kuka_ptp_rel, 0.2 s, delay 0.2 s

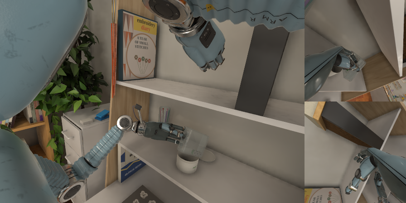R joints 116 64 -56 124 -114 85 7, 461 10 523, 51 86 6, 79 -45 -42, 108, tips 16 23 126, 25 155 127, 7 155 127, -11 156 122, -28 156 103. L joints 25 20 3 108 73 -63 64, 537 34 187, -21 -98 1, -95 21 22, 0, tips 20 -84 125, 25 -100 125, 5 -96 122, -11 -109 123, -27 -112 106. Torso joints 587. Camera 67 -189 478, 73 62 -29, 66 -75 6

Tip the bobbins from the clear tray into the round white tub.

L: PTP_REL {A1 -0.58, A2 -1.39, A3 1.75, A4 -3.21, A5 5.01, A6 -0.05, A7 -2.34}
